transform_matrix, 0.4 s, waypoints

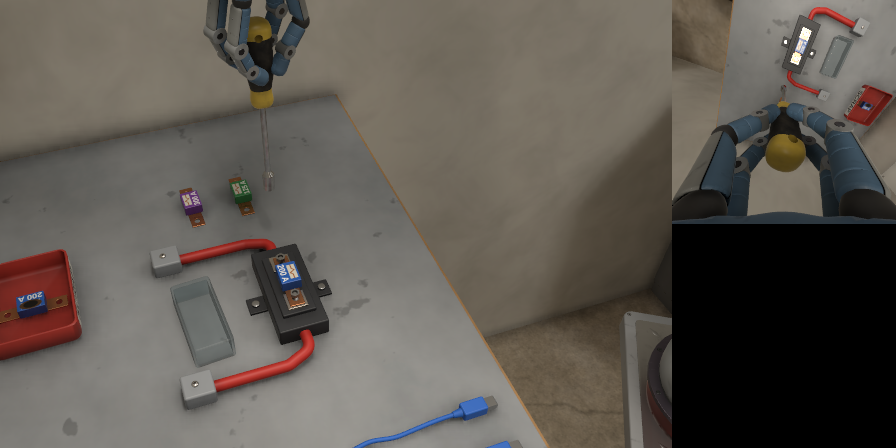R 881 -92 272, 4 -1 -100, 58 81 1, 6, tips 18 -11 146, 18 11 147, -18 11 147, -18 -10 147. Base. Camera 643 572 715, 16 -69 -70, -97 -23 0
matrix: -0.811 0.583 0.037 0.881 0.583 0.812 -0.012 -0.092 -0.037 0.012 -0.999 0.272; gripper: 0.006; thumb: 0.018 -0.011 0.146; index: 0.018 0.011 0.147; middle: -0.018 0.011 0.147; ring: -0.018 -0.010 0.147
base: 0.000 0.000 0.000

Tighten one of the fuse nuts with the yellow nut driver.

matrix: -0.978 -0.207 0.015 0.867 -0.207 0.978 -0.005 -0.052 -0.014 -0.008 -1.000 0.272; gripper: 0.000; thumb: 0.016 0.001 0.140; index: 0.018 0.002 0.143; middle: -0.018 -0.002 0.142
